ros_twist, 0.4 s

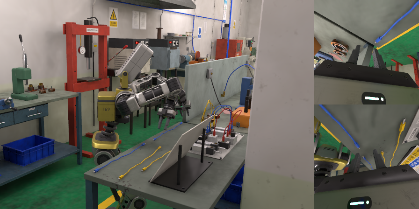R 289 -79 86, -31 -39 -87, 76 -65 2, 38. L 508 254 86, 32 45 -84, -92 34 -17, 38. Base. Camera 10 -1972 672, 12 97 -22, 99 -12 4

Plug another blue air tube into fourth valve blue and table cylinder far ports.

right_twist: {linear: {x: -0.085, y: 0.007, z: -0.017}, angular: {x: -0.36, y: 0.36, z: 0.06}}
right_gripper: {position: 0.038}
left_twist: {linear: {x: -0.047, y: 0.058, z: -0.021}, angular: {x: 0.52, y: 0.10, z: -0.38}}
left_gripper: {position: 0.038}
cmd_vel: {linear: {x: 0.000, y: 0.000}, angular: {z: 0.000}}
